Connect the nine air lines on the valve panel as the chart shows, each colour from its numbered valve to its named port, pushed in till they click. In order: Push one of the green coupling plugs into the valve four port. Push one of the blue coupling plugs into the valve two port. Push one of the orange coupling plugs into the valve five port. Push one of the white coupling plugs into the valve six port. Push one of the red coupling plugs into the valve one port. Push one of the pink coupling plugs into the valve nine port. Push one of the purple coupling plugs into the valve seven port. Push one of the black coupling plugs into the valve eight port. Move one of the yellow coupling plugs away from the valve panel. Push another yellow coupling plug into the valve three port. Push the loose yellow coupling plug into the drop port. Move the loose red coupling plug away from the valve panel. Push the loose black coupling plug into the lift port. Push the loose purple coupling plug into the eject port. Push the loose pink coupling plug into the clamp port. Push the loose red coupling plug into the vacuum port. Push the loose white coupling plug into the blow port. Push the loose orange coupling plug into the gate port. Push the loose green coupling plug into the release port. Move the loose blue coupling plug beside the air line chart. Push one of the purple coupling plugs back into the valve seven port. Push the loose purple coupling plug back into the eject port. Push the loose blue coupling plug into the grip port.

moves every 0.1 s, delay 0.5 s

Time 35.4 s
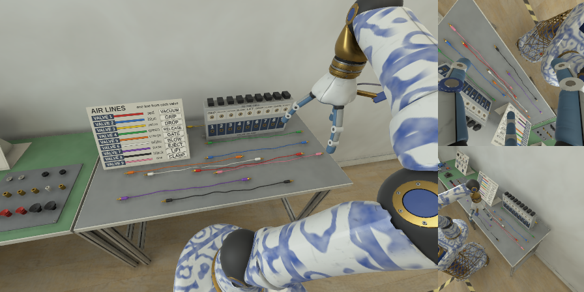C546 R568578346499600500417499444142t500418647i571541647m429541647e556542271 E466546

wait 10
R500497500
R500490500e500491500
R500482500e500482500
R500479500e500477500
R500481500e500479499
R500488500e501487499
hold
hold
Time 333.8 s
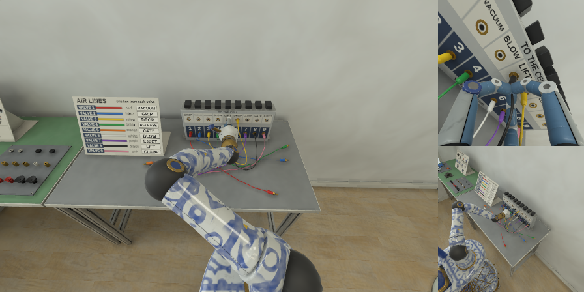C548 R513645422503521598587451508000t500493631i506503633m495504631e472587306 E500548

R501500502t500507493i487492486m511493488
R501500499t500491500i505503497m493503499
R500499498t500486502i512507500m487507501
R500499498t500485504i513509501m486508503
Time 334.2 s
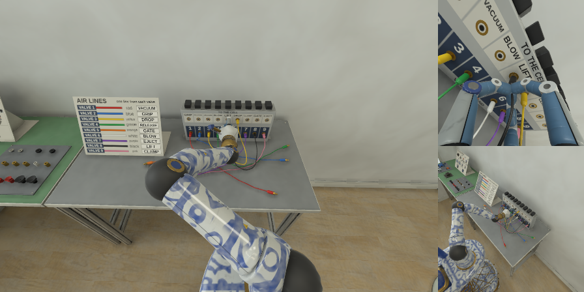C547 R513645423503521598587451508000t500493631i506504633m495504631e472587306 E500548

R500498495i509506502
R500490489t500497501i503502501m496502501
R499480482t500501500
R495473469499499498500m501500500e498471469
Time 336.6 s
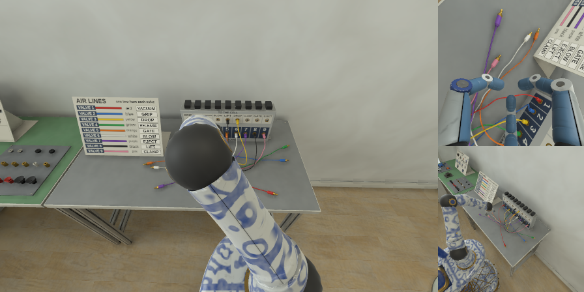C548 R465654372452585523480464591027t500479633i518511633m481511633e494550292 E500548

R487521492498489502500
R495513496499495501500
hold
hold
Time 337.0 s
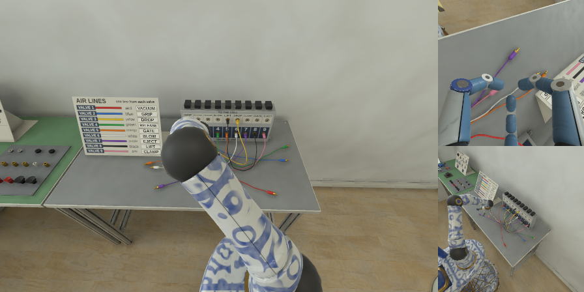C548 R451662363448585493443472577027t500479633i518511633m481511633e489559301 E500548

hold
R492505499
R484511496
R479515494
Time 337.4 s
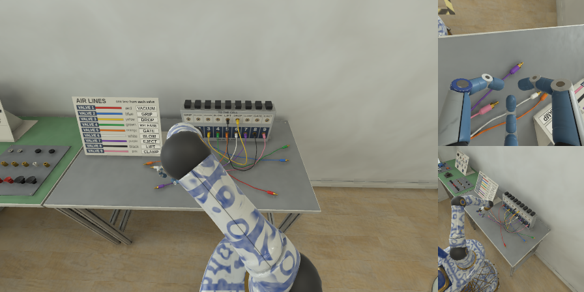C548 R446669359449584482432473568027t500479633i518511633m481511633e485567306 E500548

R478516494
R481518495
R483520496
R489519497
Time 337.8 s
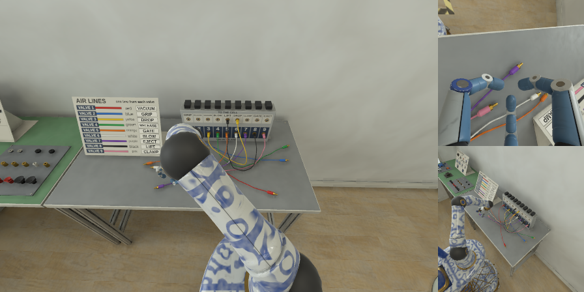C548 R444671359449584482432473568027t500479633i518511633m481511633e485568306 E500548

R495516499
R499509499
hold
hold
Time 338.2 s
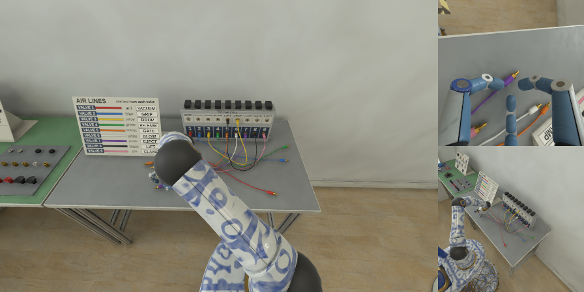C548 R436678357449584482432473568027t500479633i518511633m481511633e481573306 E500548

R501501499t500505500i495497500m504497500
R501502499
R500502499m504497500
Rt500504500i495497500m504497500
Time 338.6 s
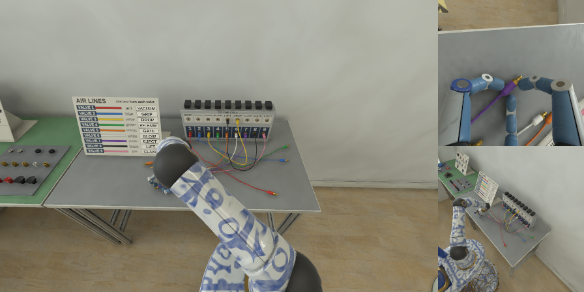C548 R433683356449584482432473568027t500479633i518511633m482511633e479577307 E500548

Rt500504500m504497500
Rt500504500i499500500m504497500
R500502500t500501498i497498497m503498497
Rt500502497i495497496m504497496
hold
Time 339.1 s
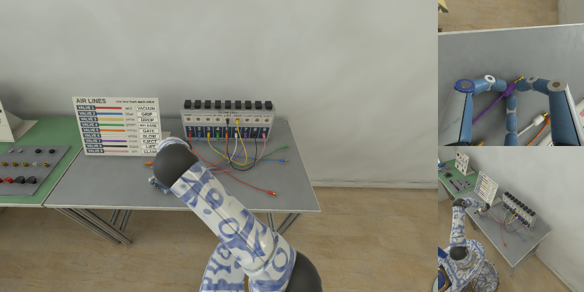C548 R434683356449584483432473568018t500483633i514508633m485509633e478577307 E500548

Ri496498499
R501499500m504497497
R506490502t500503498m505496496
R514478504500501500500e506486495
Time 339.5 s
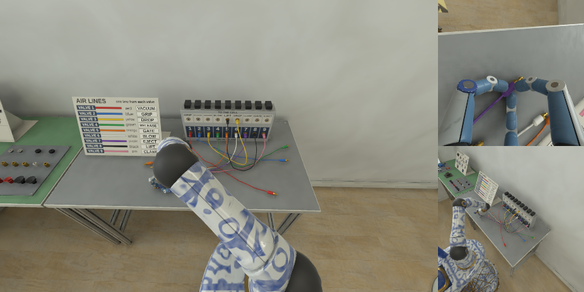C548 R434683356448584483432473568013t500486633i513508633m488508633e479577307 E500548

R525469503500505501500t500504497i498499499m506495495
R534466501500509501500i498498499
R542468498500514501500t500505497i497498499m507494494
R545472496499517501500t500506496i497498498m508493493
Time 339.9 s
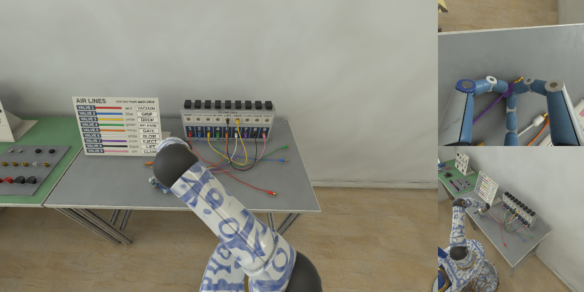C548 R434683356448584483432473568011t500485632i510506630m488508632e479577307 E500548

R547474494499519501500i496498498
R548475493499519501500t500507495m509493492
R549476493500520501500m510492492e528469480
R549476494500520501500t500508495i496498499m510491491e529471478
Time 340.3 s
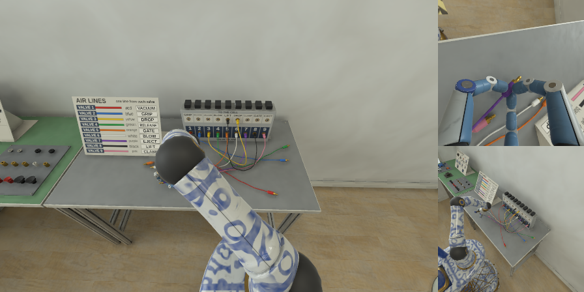C548 R443672357446583487438471573010t500486632i509505630m488508632e484567304 E500548

R548476494499520501500t500508494i496497498m511491490
R548476494499520501500
R548476494499520501500t500509493i495497498m512490489
R548476494500520500500
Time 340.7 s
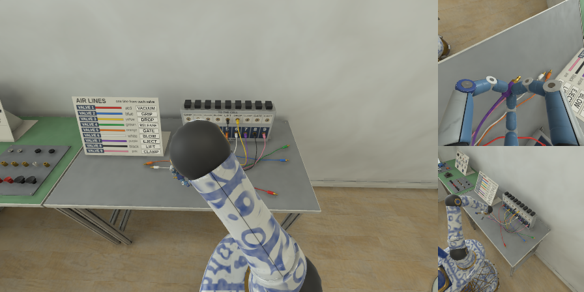C548 R462661355443582501460471587009t500486632i508505629m488508632e495552297 E500548

R548476494499520500500
R548476494499520501500
R549477497498520501500i496498499
R549479501498521501500
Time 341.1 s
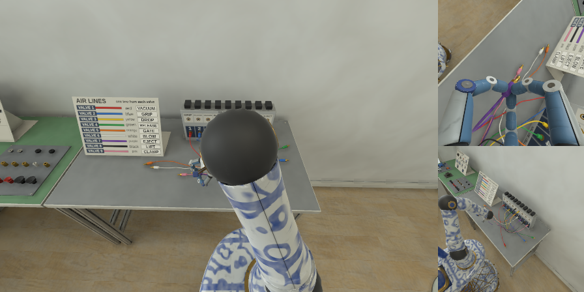C548 R482651353443580518487470595009t500486632i508504630m488507632e509540288 E500548

R549484510499522504500
R547491520500523507500e513501495
R542500529500523508500i497498500m512489489
R538504534501522508500
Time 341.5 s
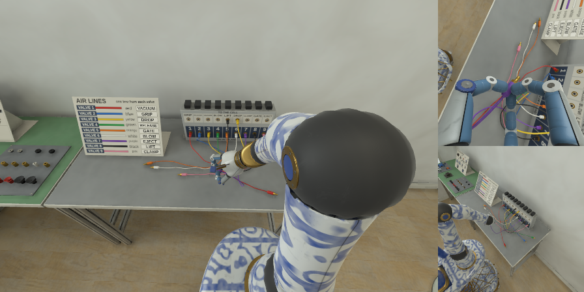C548 R503641351449579533515471594009t500486632i508504629m488507632e532532275 E500548

R537505539503521506500
R537506540504520504500
R538507539504520502500t500510492i498499500m512489487
R537506538504520500500
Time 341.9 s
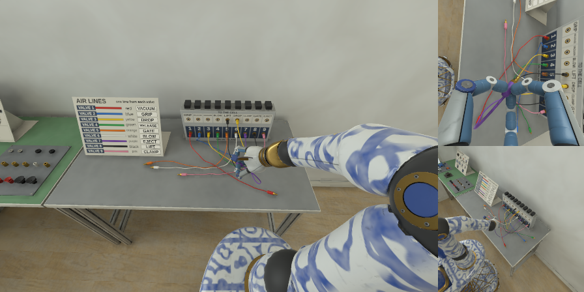C548 R523635354455577546545475586009t500486632i508504629m488507632e549531266 E500548

R535506538505519497500
R534507539506518494500e482520532
R532509541506516492500i499499501e479525534
R527512543505514491500e479530535
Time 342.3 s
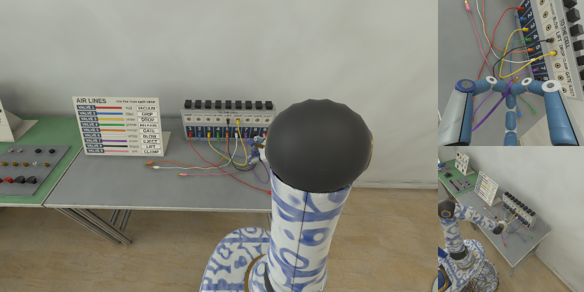C548 R539636369464571560571479568009t500485632i507504630m488507632e525535286 E500548

R518516545504510493500e484533536
R510517544503506496500e490532534
R505513538502503498500
R502508530i500500502m512488487
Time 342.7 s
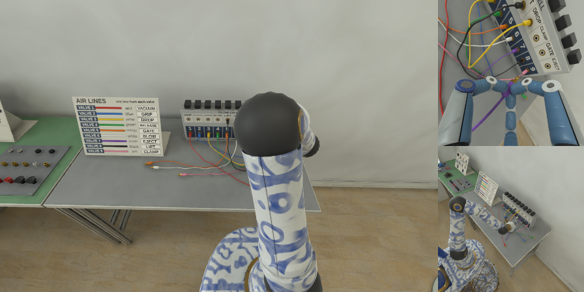C548 R554639386484568571585473545009t500485632i507504630m488507632e517543301 E500548

R499503517
hold
Rt499508493i501500501m510490489
Rt500506495m508492492
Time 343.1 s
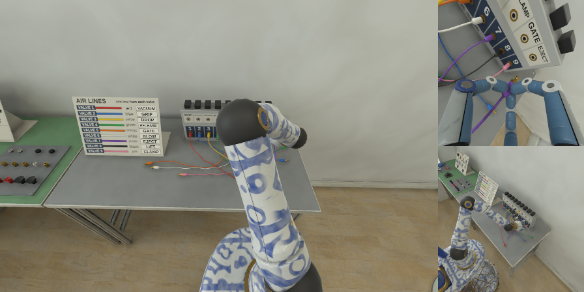C548 R564644404500565576587463532009t500485632i508504630m488507632e511556316 E500548

hold
Rt500507495m509491491
hold
R500499501
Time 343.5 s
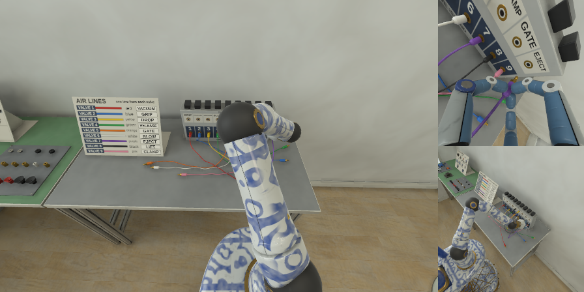C548 R564646412501565576587462530009t500486632i508504631m488507632e512560320 E500548

R499497507500501500500
R499495514501502500500
R498495517501503500500e497506504
R499496516
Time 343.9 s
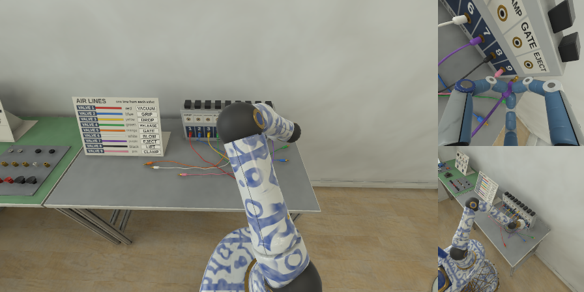C548 R564646412502564577587462530010t500485631i509505632m488507632e512560320 E500548

R499497514501501500500
R501499511
R500500508
R499501507
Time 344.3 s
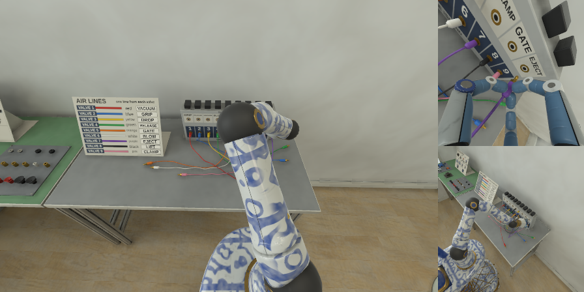C548 R564645416503564577588462528010t500485631i510505632m488507632e512561321 E500548

R500501506t500508495i499499499
R500500507t500509494i497498498m510490490
R500500506t499510493i496497498m511490489
Rm512490489
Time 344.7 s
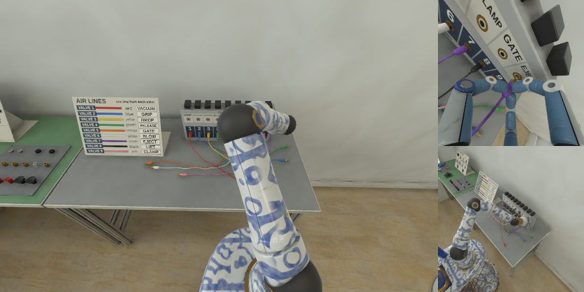C548 R563645422504563577588462527010t500485631i510505632m488507632e512563323 E500548

Rt499510494i496497498
Rm511490490
Rt500508495i497498498m509492492
R500500501t500503498i499499499m504497497
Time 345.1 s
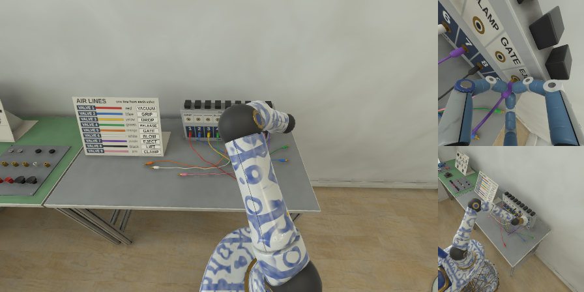C548 R563645424504563577588462527010t500485631i510505631m488506631e512564324 E500548

R500501499t500499500i501500500m499500500
R499502496506500500500i501501500m499501500
R499502493512499500500t500498500i502501500m498501500
R500502491516499499500t500498500i503502500e483517505
R501502491517499499500t500498500m498500500e482522508
R500502491517499499500t500499500i502502501m499500500e484524509
